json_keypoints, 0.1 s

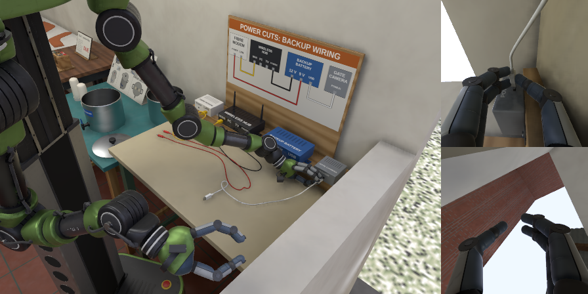R 532 -202 324, 93 35 -8, -26 81 53, 22, tips 0 -20 146, 12 19 147, -12 19 147. L 720 359 55, 91 -40 7, 13 12 -98, 4, tips 0 8 145, 12 -14 146, -12 -11 147. Base. Camera 593 -575 865, -20 77 -61, 96 27 2
{"right": {"points": [419.7, -244.0, 332.8, 537.1, -218.6, 312.6, 526.0, -184.5, 334.8], "thumb": [0.0, -20.4, 145.7], "index": [11.5, 19.0, 146.7], "middle": [-11.5, 18.7, 146.9]}, "left": {"points": [610.5, 407.6, 46.4, 721.6, 360.9, 43.7, 718.5, 358.0, 66.9], "thumb": [0.0, 8.1, 144.6], "index": [11.5, -14.3, 146.5], "middle": [-11.5, -10.9, 147.1]}, "base": [0.0, 0.0, 0.000]}

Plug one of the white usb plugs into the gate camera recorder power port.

{"right": {"points": [420.0, -243.9, 332.5, 537.4, -218.4, 312.4, 526.3, -184.3, 334.6], "thumb": [0.0, -20.5, 145.6], "index": [11.5, 18.3, 146.5], "middle": [-11.5, 18.2, 147.0]}, "left": {"points": [609.3, 403.2, 46.3, 722.0, 360.7, 45.3, 719.4, 358.2, 64.9], "thumb": [0.0, -3.1, 139.6], "index": [11.5, -5.0, 143.3], "middle": [-11.5, 1.2, 142.0]}, "base": [0.0, 0.1, 0.000]}
